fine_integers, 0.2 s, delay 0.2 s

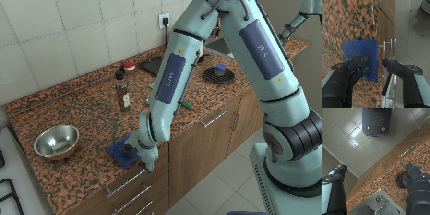R 531 23 297, 0 0 -100, 0 100 0, 152, tips 0 -92 177, 15 90 178, -15 90 178. L 123 676 12, 30 30 -90, -64 -64 -43, 31, tips 0 27 176, 15 -26 178, -15 -26 178. Camera -369 538 658, 77 7 -63, 7 -100 -2
53107,2280,29686,-9,-31402,-21,15230,0,-9176,17672,1517,9013,17823,-1517,9013,17823,12280,67636,1220,-25152,10433,-2375,3116,0,2735,17649,1517,-2648,17803,-1517,-2614,17808

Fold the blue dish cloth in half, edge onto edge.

53131,2302,29712,-10,-31413,-21,15230,0,-9174,17672,1517,9011,17824,-1517,9011,17824,11709,67166,806,-23145,9562,-3383,3065,0,2761,17656,1517,-2532,17800,-1517,-2545,17803
